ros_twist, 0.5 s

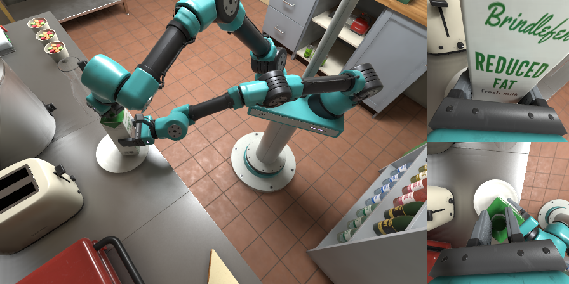R 588 -653 252, -13 -40 -91, -95 31 0, 26. L 588 -641 112, 37 -92 -16, -93 -37 0, 68. Camera 918 -245 808, -49 -10 -86, -29 96 5

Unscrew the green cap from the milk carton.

right_twist: {linear: {x: 0.005, y: -0.001, z: 0.000}, angular: {x: 0.01, y: 0.01, z: 0.56}}
right_gripper: {position: 0.000}
left_twist: {linear: {x: 0.000, y: 0.000, z: 0.000}, angular: {x: 0.00, y: 0.00, z: 0.00}}
left_gripper: {position: 0.061}
